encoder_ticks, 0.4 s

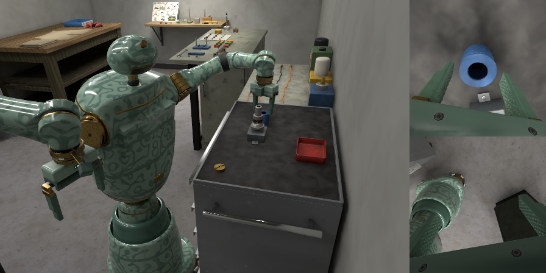R joints 35 131 -11 122 164 -106 52, 308 -417 152, -4 -1 -100, 0 -100 1, 110. L joints 147 81 -121 113 -123 125 -112, 409 426 64, 1 0 -100, 99 -15 1, 66. Torso joints 255. Base. Camera 879 -722 628, -49 72 -49, 84 54 -4
2451,3534,1926,3441,3919,841,2635,110,3719,2975,672,3335,651,3471,777,66,255,0,0,2048

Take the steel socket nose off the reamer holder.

2450,3534,1926,3440,3919,841,2635,110,3760,2847,729,3285,718,3552,606,66,255,0,0,2048
